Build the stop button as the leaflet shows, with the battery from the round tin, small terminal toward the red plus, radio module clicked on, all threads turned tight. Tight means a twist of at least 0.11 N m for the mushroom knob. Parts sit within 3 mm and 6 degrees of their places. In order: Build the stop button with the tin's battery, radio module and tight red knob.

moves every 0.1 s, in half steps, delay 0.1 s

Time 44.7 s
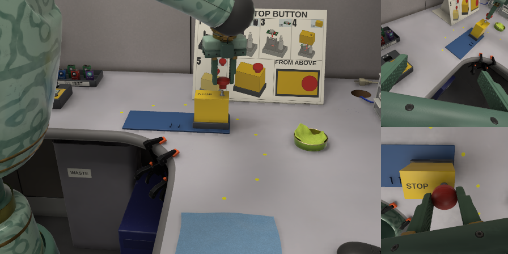C529 R525621531500600500599500514036e521553460 L383585523578548540548496412110e287574454

R498508499
R497518501
R497522501
R498520499
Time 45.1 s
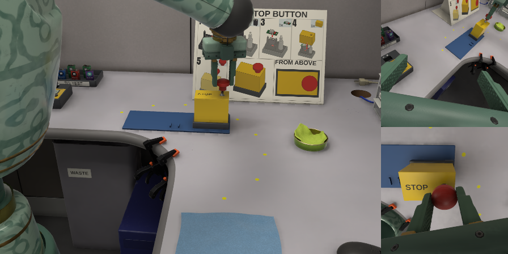C529 R524622531500600500599500514036e520554460 L383585523578548540548496412110e287574454

R498522499
hold
hold
R498512499
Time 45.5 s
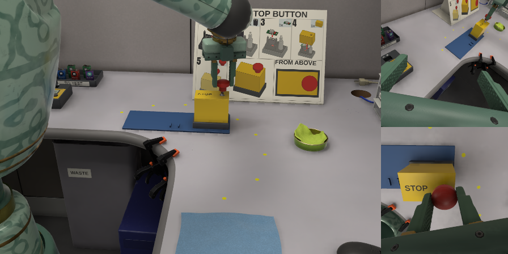C529 R525623531500600500599500514036e520554460 L383585522578548540548496412110e287574454

R498502499
R498494499
R498486499
R500486500
